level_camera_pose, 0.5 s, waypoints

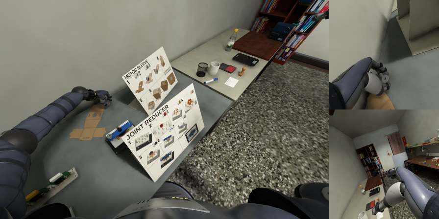R 441 70 372, -1 40 92, 94 -31 14, 96, tips 15 -12 123, 21 106 124, 4 106 125, -13 107 122, -28 104 102. L -390 612 539, 0 100 3, -21 3 -98, 18, tips 16 -29 124, 24 -61 126, 6 -61 125, -9 -40 57, -21 -40 52. Base. Camera 654, 0 79 62, 100 0 0
R610518343499540592594469514096t500500500i500500500m500500500r500500500l500500500 L403653385500600503479503402018t500500500i500500500m500500500r500500500l500500500 B500500500

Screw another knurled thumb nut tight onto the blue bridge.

R610517343 L413639374511595529464531412003t501484495i499508497m500508497r499497499l500498500
